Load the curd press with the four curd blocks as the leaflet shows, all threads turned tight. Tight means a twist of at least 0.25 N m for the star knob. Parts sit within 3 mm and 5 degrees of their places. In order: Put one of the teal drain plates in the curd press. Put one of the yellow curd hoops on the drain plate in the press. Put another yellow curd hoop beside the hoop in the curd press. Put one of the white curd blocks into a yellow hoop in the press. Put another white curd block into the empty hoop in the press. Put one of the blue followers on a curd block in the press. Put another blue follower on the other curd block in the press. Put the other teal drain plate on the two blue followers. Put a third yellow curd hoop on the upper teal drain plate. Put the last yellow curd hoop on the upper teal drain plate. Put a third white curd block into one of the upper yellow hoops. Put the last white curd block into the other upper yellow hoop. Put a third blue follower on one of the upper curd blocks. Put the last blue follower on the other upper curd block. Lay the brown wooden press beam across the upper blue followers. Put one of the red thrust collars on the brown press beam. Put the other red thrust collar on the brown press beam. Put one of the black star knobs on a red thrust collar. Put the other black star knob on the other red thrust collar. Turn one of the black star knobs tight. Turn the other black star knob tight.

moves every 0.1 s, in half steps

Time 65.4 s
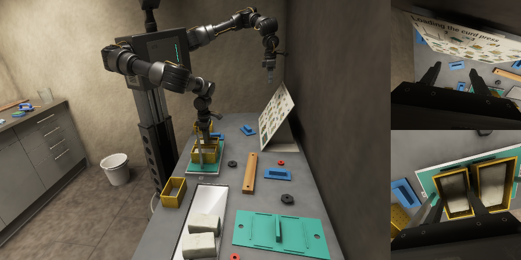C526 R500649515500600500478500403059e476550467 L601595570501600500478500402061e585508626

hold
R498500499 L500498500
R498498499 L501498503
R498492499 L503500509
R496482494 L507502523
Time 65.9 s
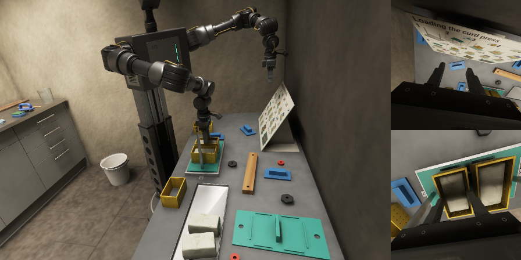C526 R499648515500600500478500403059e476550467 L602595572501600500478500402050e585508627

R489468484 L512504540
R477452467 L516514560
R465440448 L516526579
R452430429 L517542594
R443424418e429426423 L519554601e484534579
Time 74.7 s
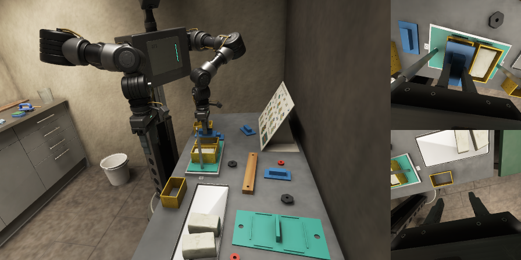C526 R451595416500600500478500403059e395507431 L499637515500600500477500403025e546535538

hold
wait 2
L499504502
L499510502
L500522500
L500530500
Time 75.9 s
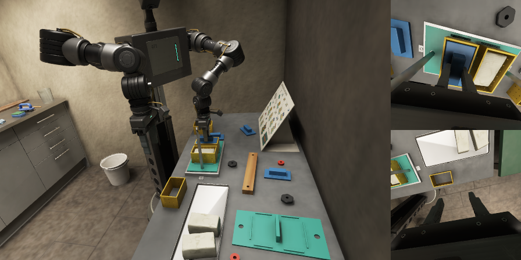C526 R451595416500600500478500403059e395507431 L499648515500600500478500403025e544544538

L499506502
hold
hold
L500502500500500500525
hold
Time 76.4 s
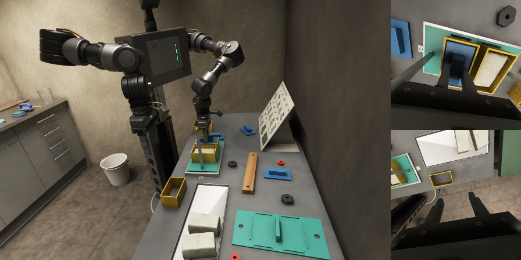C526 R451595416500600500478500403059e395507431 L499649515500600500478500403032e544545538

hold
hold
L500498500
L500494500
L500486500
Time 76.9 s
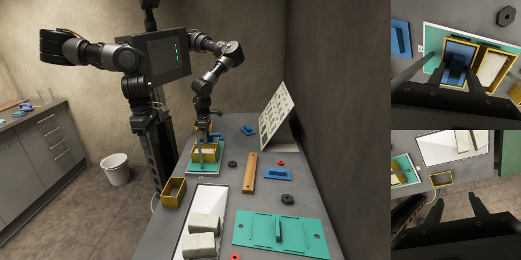C526 R451595416500600500478500403059e395507431 L499648515500600500478500403050e544545538

L502472501
L508462503500502500500
L538468513500514500500
L575480523500528500500
L603494539500542500500
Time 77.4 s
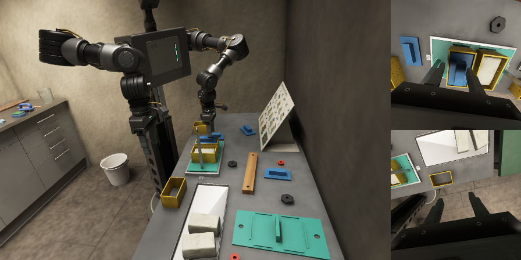C526 R451595416500600500478500403059e395507431 L509641518500600500465500406050e551538542

L616502551502552501500
L617508566502562501500
L609514577499568502500e585498598
L599520588499572502500e583516612
L595524595500570500500e576530625
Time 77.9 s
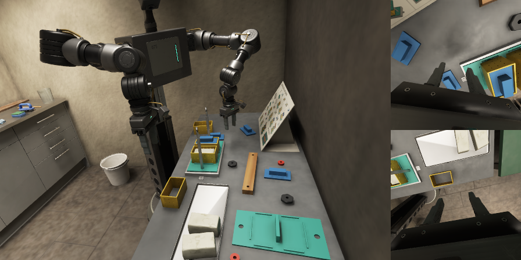C526 R451595416500600500478500403059e395507431 L537644537499600500419500441050e573536565

L591528600500566500500e566540636
L590532597500560500500e554532634
L589532587500546500500e539528625
L589530576501532498500
L575522561499516497500
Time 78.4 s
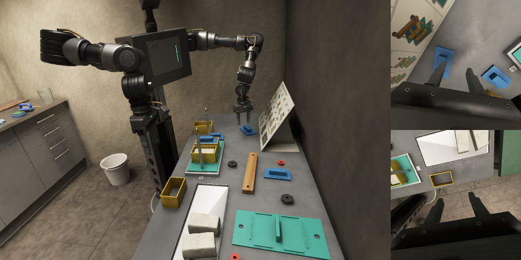C526 R451595417500600500478500403059e395507432 L560652560500600500402500478050e585544598

L556514546
L535508528500502500500
L518504515
L506500506
hold
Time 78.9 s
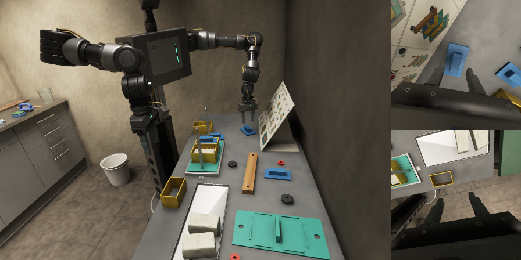C526 R451595416500600500478500403059e395507432 L567654566500600500402500480050e587544607

L500500500
hold
L500500500
L499504502
L498510506
L496524511e496530518
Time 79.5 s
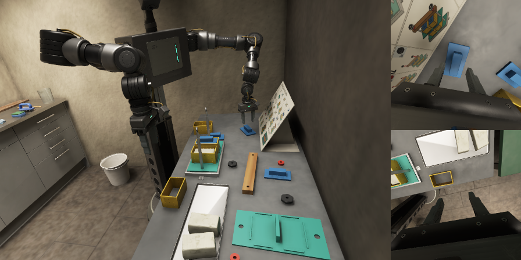C526 R451595416500600500478500403059e395507432 L567655566500600500402500480050e586544608

L496542513e494544519
L497554514
L498552506
L499540502
L500524500
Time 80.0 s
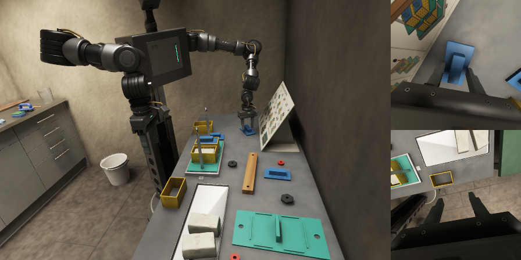C526 R451595416500600500478500403059e395507432 L566667568500600500402500480050e584554609

L500512500
hold
hold
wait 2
L500500500500500500466
hold
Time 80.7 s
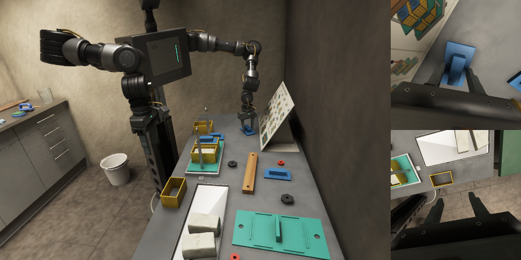C526 R451595416500600500478500403059e395507432 L566668568500600500402500480050e584555609

hold
hold
hold
hold
L500498500
L500494500
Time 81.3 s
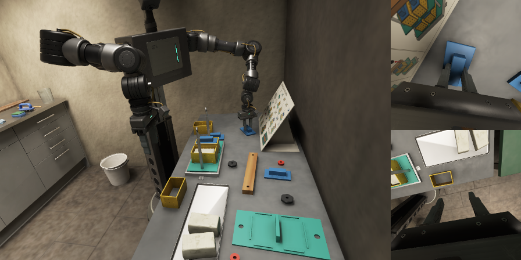C526 R451595416500600500478500403059e395507432 L566668568500600500402500480025e584555609

L498488499
L497476495
L494464487
L480456464500498500500
L465454440
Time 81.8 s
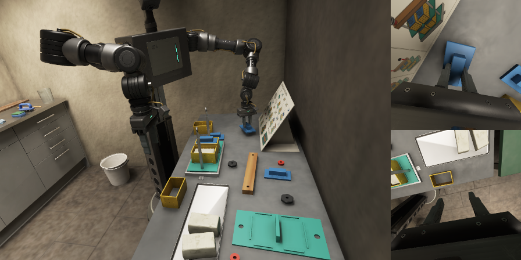C526 R451595417500600500478500403059e395507432 L565661565500600500402500479025e585552607

L454448417500498500500
L449446405e484474402
L448444398500498500500
L447444394500496500500
L442444394
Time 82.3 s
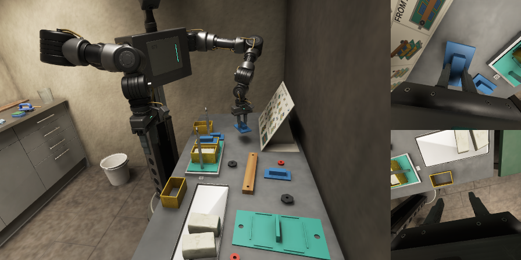C526 R451595416500600500478500403059e395507432 L552647540500600500403500477025e581545584

L441446398500498500500
L446446404500498500500
L449452413500498500500
L458462429
L470474446e468482451
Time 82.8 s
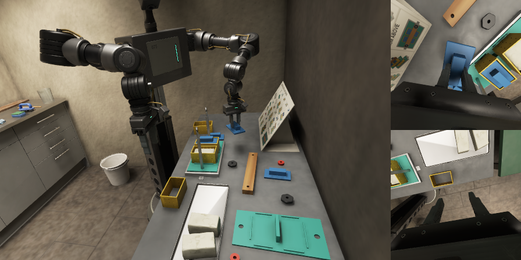C526 R451595416500600500478500403059e395507432 L539635517500600500403500475025e570539562

L482484465e477482467
L491490482e485490480
hold
L500500500
hold
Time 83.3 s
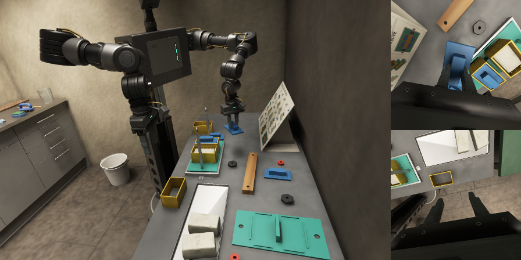C526 R451595416500600500478500403059e395507431 L536633512500600500403500475025e567537557

L500500500500498500500
L500498500
hold
B500500501
B500500505
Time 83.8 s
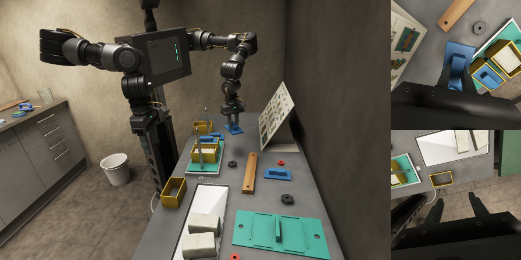C526 R451595416500600500478500403059e395507431 L536633512500600500403500474025e567537557

B500500511
B500500517
B500500522
L501500503 B500500528
B500500533
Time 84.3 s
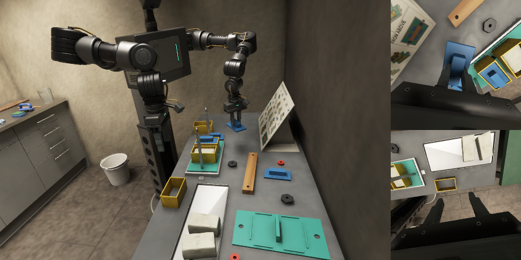C526 R464595418500600500485500401059e405507429 L542633520500600500406500467025e568537566

R501500503500498500500 B500500539
B500500543
B500500548
R502498501 L501500503 B500500553
B500500558
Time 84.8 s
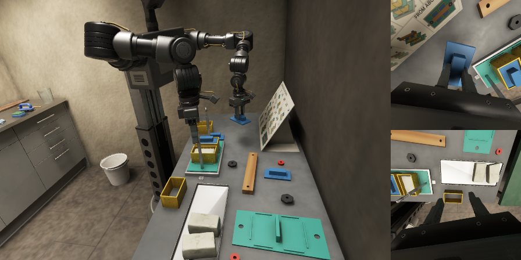C526 R493595426500600500504500400059e432507426 L551633540500600500413500451025e569537589

B500500561
R501500503 B500500566
B500500570
L499498502 B500500574
B500500576
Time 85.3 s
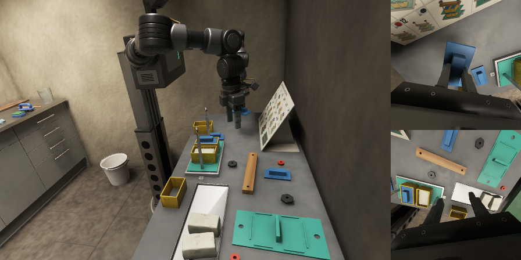C526 R531595446500600500529500404059e471507430 L558633571500600500428500430025e563537622

R499498502 B500500578
B500500580
B500500584
R499498502 L499498502 B500500584
B500500586
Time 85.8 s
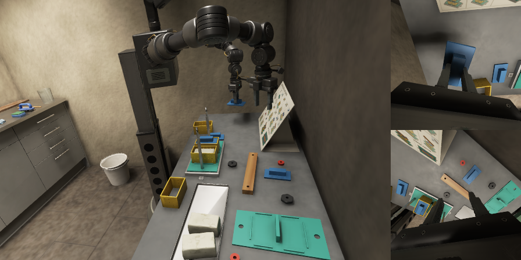C526 R568595481500600500557500418059e515507448 L556633609500600500453500412025e546537658

B500500586
B500500588
B500500588
B500500589
B500500588
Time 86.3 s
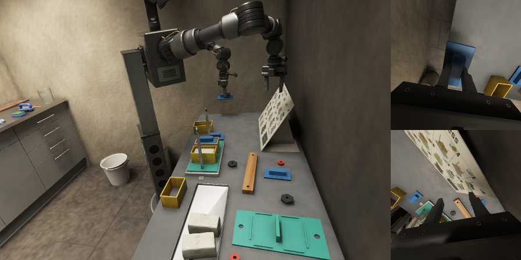C526 R593595529500600500580500440059e554507481 L541633646500600500484500401025e515537690

B500500586
B500500584
B500500584
B500500580
B500500579
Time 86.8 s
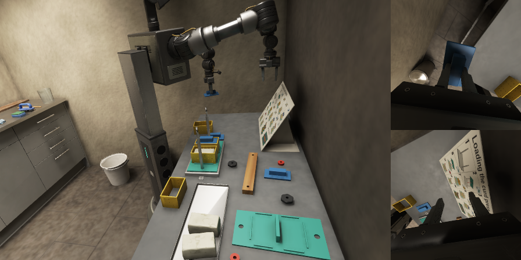C526 R602595580500600500595500468059e579507522 L516633675500600500515500401025e478537709

B500500576
B500500573
B500500569
B500500565
B500500562
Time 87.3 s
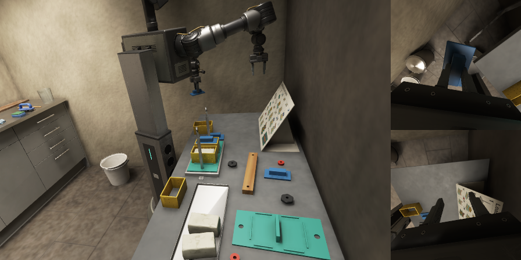C526 R597595623500600500600500493059e590507562 L489633693500600500540500408025e443537716

B500500558
R501500498 B500500554
B500500549
L503500499 B500500544
B500500538
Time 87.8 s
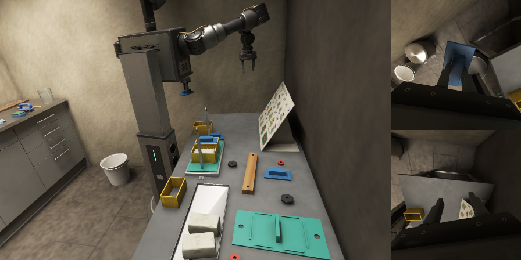C526 R586595652500600500599500512059e591507593 L468633701500600500556500417025e417537715

R501500496 B500500533
B500500528
B500500522
B500500517
R501498498 L501498498 B500500511
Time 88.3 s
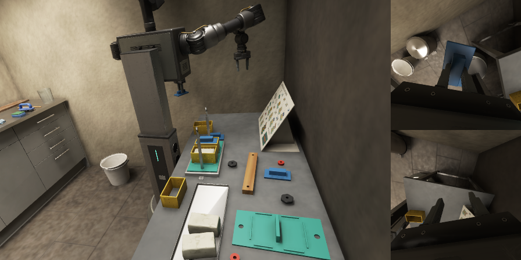C526 R580595665500600500598500520059e589507607 L458633703500600500563500422025e405537713

B500500506
B498500501
R501500498 B492500500
B484500499
B477500499
